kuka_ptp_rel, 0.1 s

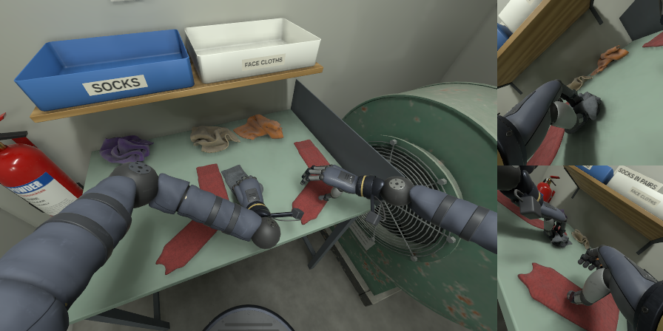R joints 39 68 -66 104 134 -20 -75, 503 -210 858, 26 39 -88, 50 73 47, 62, tips 15 8 124, 21 85 125, 4 85 125, -12 86 122, -28 88 109. L joints 68 5 -117 96 2 -107 124, 523 -2 827, 55 15 -82, -79 -22 -58, 8, tips 16 -35 125, 21 -59 126, 4 -57 126, -13 -52 122, -28 -53 110. Torso joints 692. Base. Head 0 49. Camera 128 0 1401, 66 0 -75, 0 -100 0

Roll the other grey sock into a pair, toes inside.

R: GRIP(61.8)
L: PTP_REL {A1 0.56, A2 1.03, A3 2.52, A4 1.10, A5 3.09, A6 1.32, A7 -1.76}
L: GRIP(0.0)
L: SET_little({little_x -0.1, little_y 1.4, little_z 0.0})
